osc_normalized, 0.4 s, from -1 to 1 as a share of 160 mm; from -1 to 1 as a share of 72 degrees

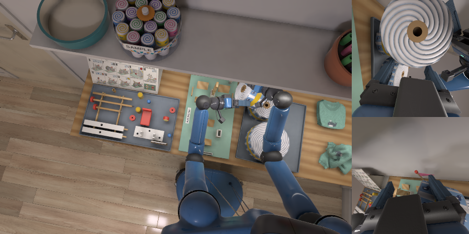R 708 32 301, 66 50 -56, 35 -86 -36, 94. L 581 33 220, 22 -92 -32, -10 -35 93, 82. Base. Camera 210 317 1312, 22 4 -98, 18 -98 0

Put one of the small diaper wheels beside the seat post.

[0.088, 0.566, -0.247, -0.093, 0.099, 0.133, -1.00, 0.064, 0.433, -0.141, -0.177, 0.117, 0.076, -0.72, 0.000, 0.000, 0.000]
